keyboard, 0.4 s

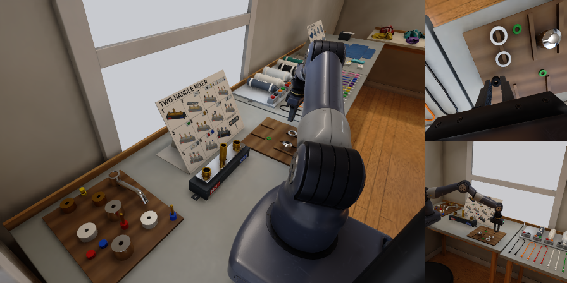R 395 572 949, 0 100 1, -59 1 -81, 21. Base. Camera 655, 2 61 79, 100 -3 0

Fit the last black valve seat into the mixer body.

> a67 r32 s49 x11
